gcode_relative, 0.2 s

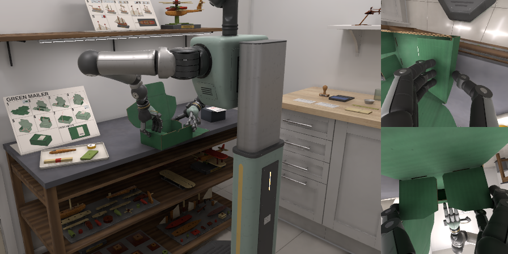R 476 -97 860, -9 87 -49, -99 -6 8, 126, tips 0 -93 133, 23 88 137, 0 94 134, -23 68 148. L 450 114 882, 8 -33 -94, -6 94 -33, 31, tips 0 24 145, 23 -26 147, 0 -24 147, -23 -23 146. Base. Camera -847 1070 1423, 69 -65 -31, -69 -73 -1

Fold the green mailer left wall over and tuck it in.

T1 G91 G1 X0.0 Y-0.4 Z0.0
T1 M100 (thumb) 0.0 1.5 0.5
T1 M100 (index) 0.0 -1.5 1.0
T1 M100 (ring) 0.0 -1.2 0.1
T2 G91 G1 X0.6 Y-2.6 Z-7.5 A10.3 B0.8 C0.8 S21.9
T2 M100 (thumb) 0.0 -2.6 -1.0
T2 M100 (index) 0.0 1.8 -0.9
T2 M100 (middle) 0.0 1.4 -0.5
T2 M100 (ring) 0.0 1.4 -0.5
